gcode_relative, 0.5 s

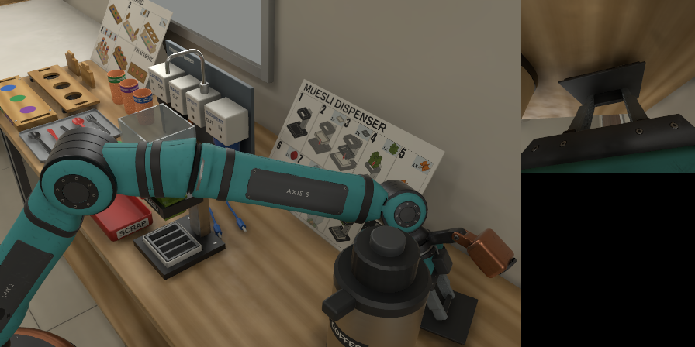R 899 -523 40, 26 -46 -85, 87 50 0, 49. Base. Camera 245 -946 835, 42 71 -57, 86 -51 0

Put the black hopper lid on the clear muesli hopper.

G91 G1 X-22.2 Y53.5 Z91.9 A0.7 B1.1 C4.3 S39.0
